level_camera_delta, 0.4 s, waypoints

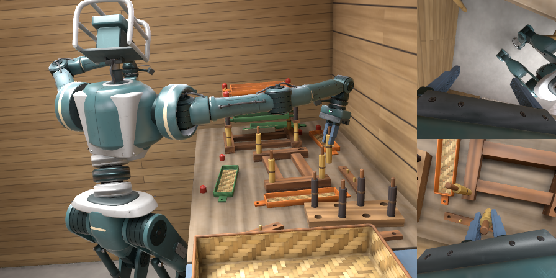R 401 537 1504, -27 95 -13, -44 0 90, 21. L -345 414 1786, -1 100 0, 7 0 -100, 110. Base. Camera 1478, -2 31 95, 100 8 0

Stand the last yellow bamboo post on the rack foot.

R478502579500564500479 L500500500 B500500500
